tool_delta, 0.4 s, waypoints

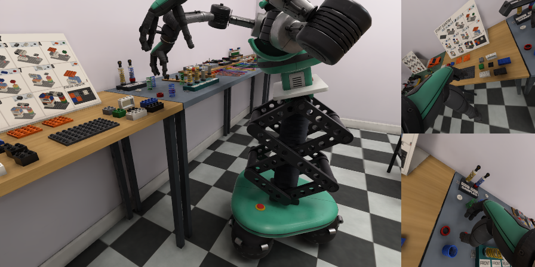R -180 144 975, 1 100 1, -70 0 72, 40, tips 15 19 124, 24 74 125, 7 74 125, -10 40 66, -21 40 59. L -86 21 634, 1 100 0, 99 -1 -11, 96, tips 15 12 123, 21 -106 124, 4 -106 125, -13 -107 122, -28 -104 102. Base. Camera 1042, -1 41 91, 100 3 0

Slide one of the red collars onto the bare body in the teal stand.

R525484550499501490499t500500500i500499500r500500500l500500500 L500500500 B500500500
